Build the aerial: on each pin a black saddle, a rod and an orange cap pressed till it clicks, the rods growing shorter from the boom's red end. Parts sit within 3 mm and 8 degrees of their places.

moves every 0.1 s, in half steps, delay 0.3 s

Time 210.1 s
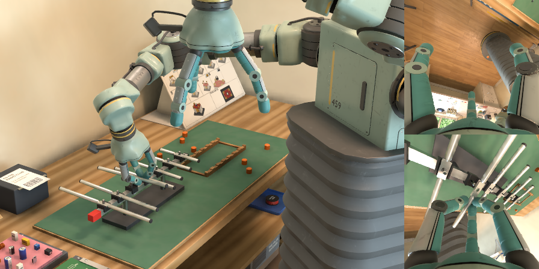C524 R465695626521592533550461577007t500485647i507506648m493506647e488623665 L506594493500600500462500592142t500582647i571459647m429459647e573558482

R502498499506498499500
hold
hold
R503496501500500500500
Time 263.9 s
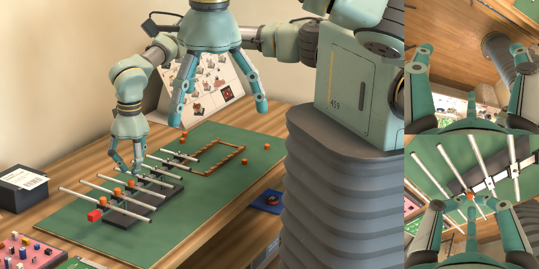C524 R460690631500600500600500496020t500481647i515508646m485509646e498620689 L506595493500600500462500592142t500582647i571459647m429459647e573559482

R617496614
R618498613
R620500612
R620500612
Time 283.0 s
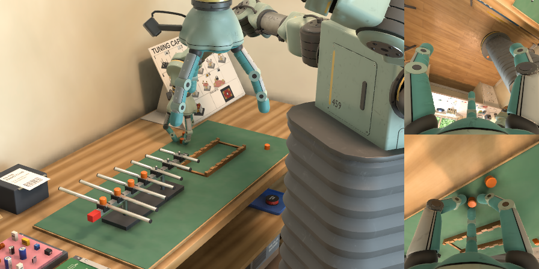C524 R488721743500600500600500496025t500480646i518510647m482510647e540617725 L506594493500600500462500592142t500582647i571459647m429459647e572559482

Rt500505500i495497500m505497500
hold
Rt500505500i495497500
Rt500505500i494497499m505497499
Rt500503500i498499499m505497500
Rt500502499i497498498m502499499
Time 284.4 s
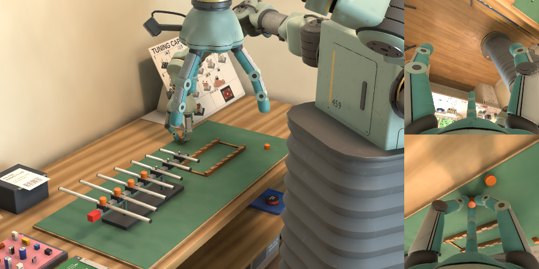C524 R488720742500600500600500496013t500486646i513507647m488507646e541617726 L506594493500600500462500592142t500582647i571459647m429459647e572559482

R479436358
R478440349
R477442348
R478444345
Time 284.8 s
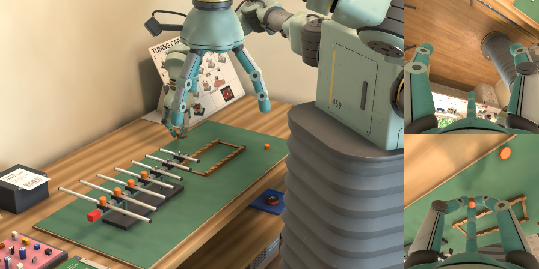C524 R486710728500600500600500496013t500486646i513507647m488507646e546615728 L506594493500600500462500592142t500582647i571459647m429459647e572559482

R478446345
R478446345
R477450343
R479452342
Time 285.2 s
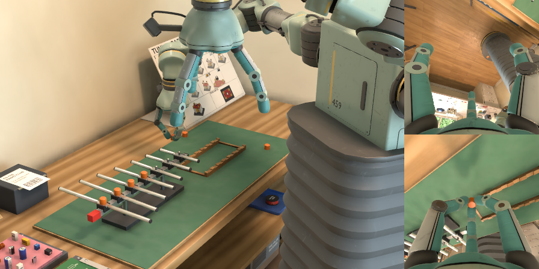C524 R482702705500600500600500496013t500486646i513507647m488507646e544614727 L506594493500600500462500592142t500582647i571459647m429459647e572559482

R477458340
R477466340e399504438
R480476348e400504432
R481486366e405500429
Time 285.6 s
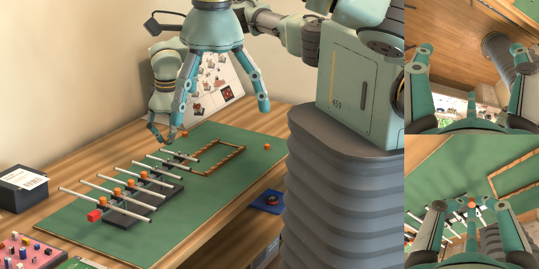C524 R478695682500600500600500496013t500486646i513507647m488507646e534615723 L506594493500600500462500592142t500582647i571459647m429459647e572559482

R488496395
R493504427
R498506454
R500506477
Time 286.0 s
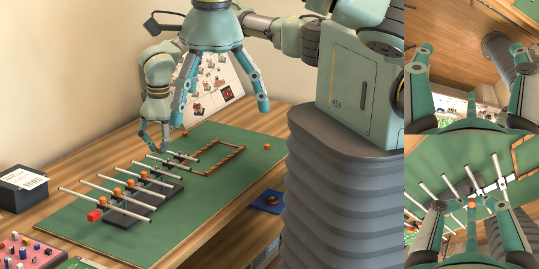C524 R474692660500600500600500496013t500486646i513507647m488507646e520615714 L506594493500600500462500592142t500582647i571459647m429459647e572559482

hold
hold
hold
R502498499
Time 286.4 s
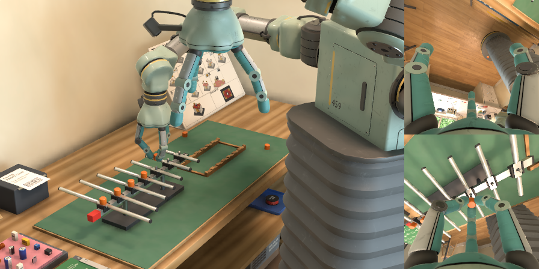C524 R473693652500600500600500496013t500486646i513507647m488507646e514616708 L506594493500600500462500592142t500582647i571459647m429459647e573559482

hold
hold
hold
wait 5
R503498498
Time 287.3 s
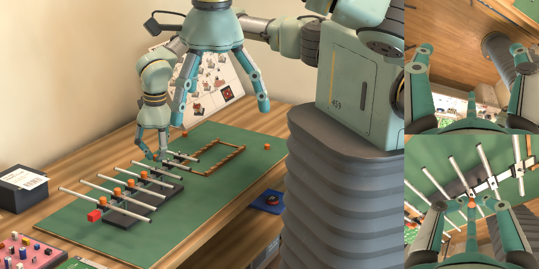C524 R473693652500600500600500496013t500486646i513507647m488507646e513616708 L506594493500600500462500592142t500582647i571459647m429459647e573559482

R502502499
R502506499
R502510499
R503510501
R504510500i492494496m507495496
R504510500
R503512498
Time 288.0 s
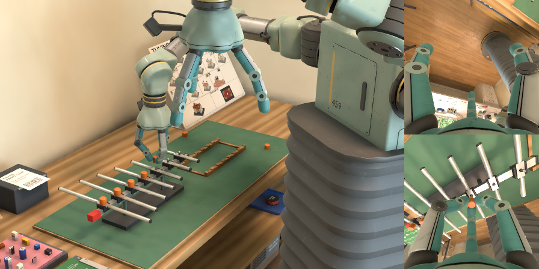C524 R473695652500600500600500496013t500486646i513507647m488507646e513617708 L506594493500600500462500592142t500582647i571459647m429459647e572559482

R503512498
R502512499
R502510499
R502510499
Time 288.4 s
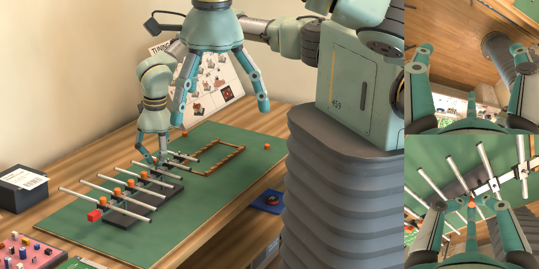C524 R473697652500600500600500496013t500486646i513507647m488507646e513617707 L506594493500600500462500592142t500582647i571459647m429459647e572559482

R503508498
hold
hold
hold
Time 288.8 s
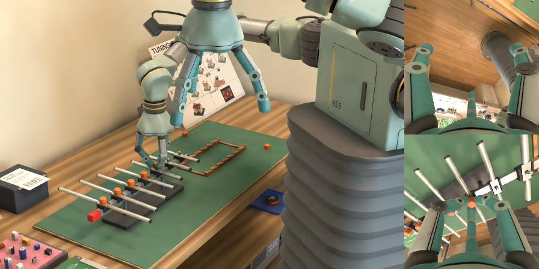C524 R473699652500600500600500496013t500486646i513507647m488507646e512618707 L506594493500600500462500592142t500582647i571459647m429459647e572559482

hold
Rt500505497i493496496m506497497
Rt500502499i498499499m502499499
R503496501t500499500i501500500m499500500
Rt500498500i502501500m498501500
